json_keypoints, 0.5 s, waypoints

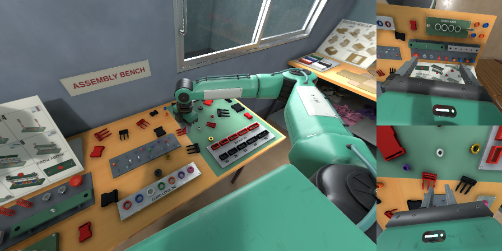R 539 -209 58, -1 0 -100, -95 -32 1, 29. L 386 401 286, -1 0 -100, 0 100 0, 110. Base. Camera 126 -32 570, 61 -28 -74, -42 -91 0
{"right": {"points": [540.6, -209.2, 177.9, 562.4, -201.3, 57.7, 516.5, -217.0, 58.2]}, "left": {"points": [387.3, 401.5, 405.8, 386.3, 466.2, 285.6, 386.2, 336.2, 286.0]}, "base": [0.0, 0.0, 0.000]}

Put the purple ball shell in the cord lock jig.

{"right": {"points": [632.1, -238.3, 168.0, 648.3, -221.5, 47.8, 613.5, -255.4, 48.2]}, "left": {"points": [387.0, 401.6, 405.9, 386.0, 466.3, 285.7, 385.9, 336.3, 286.0]}, "base": [0.0, -0.1, 0.000]}
